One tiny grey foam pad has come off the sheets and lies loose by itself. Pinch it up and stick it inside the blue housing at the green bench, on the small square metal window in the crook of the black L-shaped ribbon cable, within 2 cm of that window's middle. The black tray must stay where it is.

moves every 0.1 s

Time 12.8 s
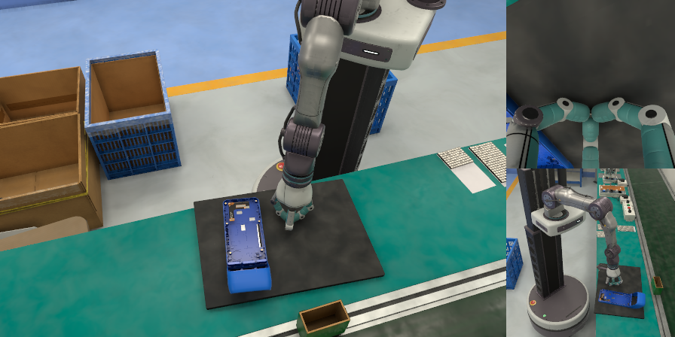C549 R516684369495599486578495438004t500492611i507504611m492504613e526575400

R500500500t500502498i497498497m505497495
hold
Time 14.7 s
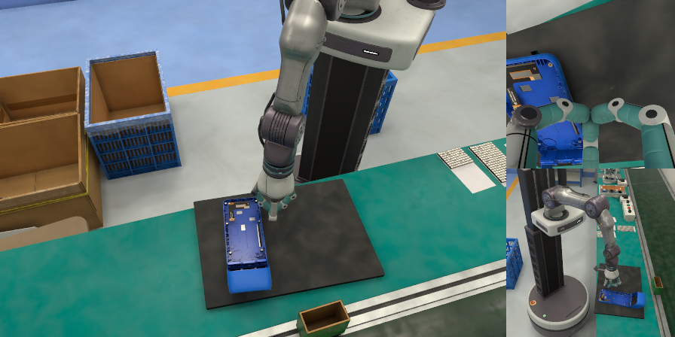C549 R504677371495599490584499446003t500491610i507504609m493504611e519570403

R463499508504491500500
R465502508504491500500i496497497m504497497
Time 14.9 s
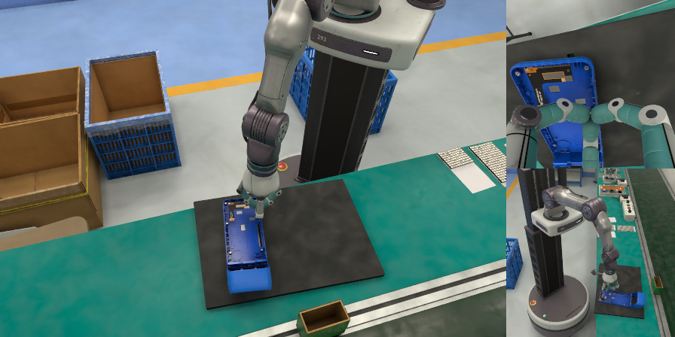C549 R497676373496600493588500452003t500491610i507504609m493504611e515572405

R472504507503493499500t500503498i496496497m505497496
R480504505502495500500t500502498i497497497m503498497
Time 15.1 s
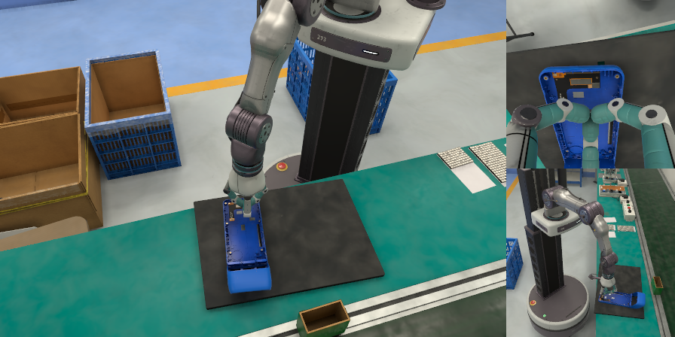C549 R491677374497600495590501457003t500491610i507504609m493504611e512575407

R490502503i497497497
Ri497497497
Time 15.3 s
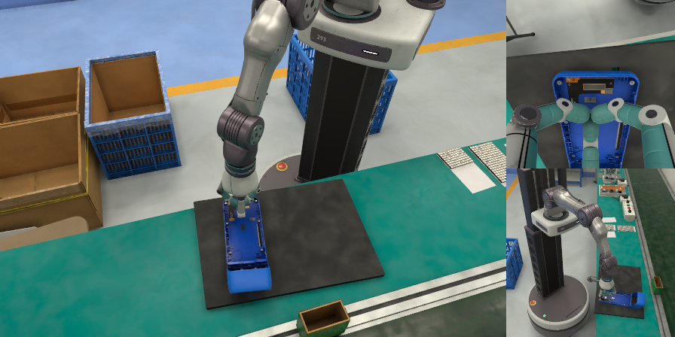C549 R488678375497600496591501459003t500491610i507504609m493504611e510576407

Rt500502499i497497498
hold
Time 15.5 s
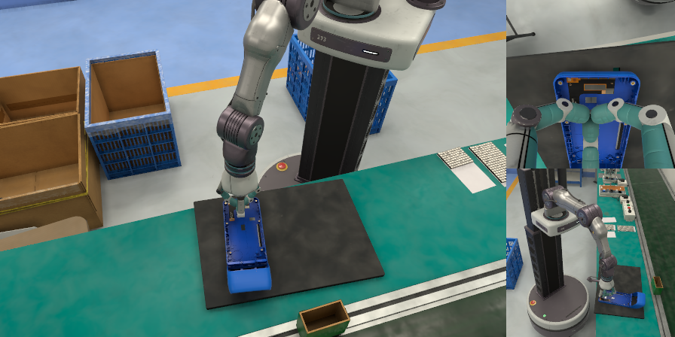C549 R488678375497600496591501459003t500491610i507504609m493504611e510576407

Ri497497498
R499502501500500500500i497497498
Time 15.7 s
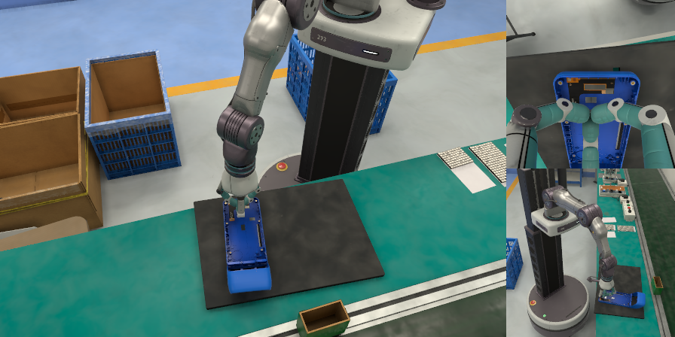C549 R488678375497600496591501459003t500491610i507504610m493504611e510576407

R499504501i497497498
R500507502i497497498
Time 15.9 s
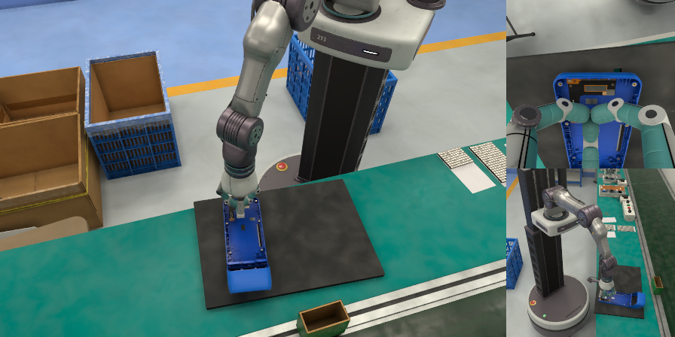C549 R488679375497600496591501459003t500491610i507504610m493504611e510577407

R500508502i497497497
R500508501i497497497
